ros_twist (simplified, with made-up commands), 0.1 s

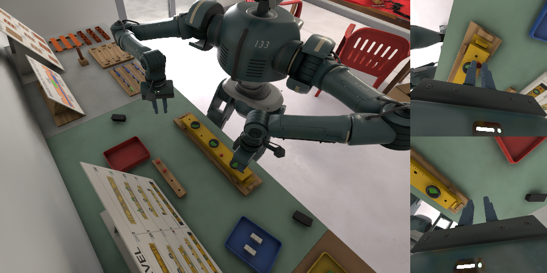R 357 -184 112, 0 1 -100, 71 -70 -1, 23. L 363 190 83, 1 -1 -100, 100 1 1, 12. Base. Camera 763 296 707, -53 -35 -77, -59 80 5

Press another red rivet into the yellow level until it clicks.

right_twist: {linear: {x: 0.000, y: 0.000, z: 0.000}, angular: {x: 0.00, y: 0.00, z: 0.00}}
right_gripper: {position: 0.023}
left_twist: {linear: {x: -0.015, y: 0.012, z: -0.008}, angular: {x: 0.00, y: 0.00, z: 0.00}}
left_gripper: {position: 0.006}
cmd_vel: {linear: {x: 0.000, y: 0.000}, angular: {z: 0.00}}
